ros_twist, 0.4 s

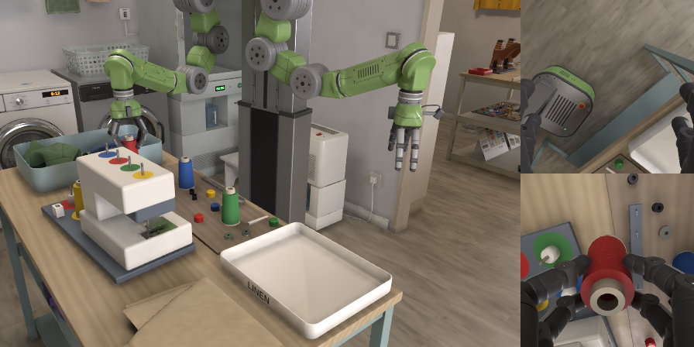R 407 -164 941, -1 1 -100, -94 34 1, 27, tips 19 -21 146, 18 22 146, -18 21 146, -18 -21 145. L 47 587 998, 0 0 -100, 84 55 0, 126, tips 18 74 147, 18 -74 147, -18 -74 147, -18 74 147. Base. Camera 1152 1040 1422, -70 -60 -39, -66 75 1

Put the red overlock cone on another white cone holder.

right_twist: {linear: {x: 0.282, y: -0.042, z: 0.032}, angular: {x: 0.00, y: 0.00, z: 0.00}}
right_gripper: {position: 0.013}
right_thumb: {thumb_x: 0.000, thumb_y: 0.000, thumb_z: 0.000}
right_index: {index_x: 0.000, index_y: 0.000, index_z: 0.000}
right_middle: {middle_x: 0.000, middle_y: 0.000, middle_z: 0.000}
right_ring: {ring_x: 0.000, ring_y: 0.000, ring_z: 0.000}
left_twist: {linear: {x: 0.001, y: 0.000, z: 0.000}, angular: {x: 0.00, y: 0.00, z: 0.00}}
left_gripper: {position: 0.126}
left_thumb: {thumb_x: 0.000, thumb_y: 0.000, thumb_z: 0.000}
left_index: {index_x: 0.000, index_y: 0.000, index_z: 0.000}
left_middle: {middle_x: 0.000, middle_y: 0.000, middle_z: 0.000}
left_ring: {ring_x: 0.000, ring_y: 0.000, ring_z: 0.000}
cmd_vel: {linear: {x: 0.000, y: 0.000}, angular: {z: 0.000}}
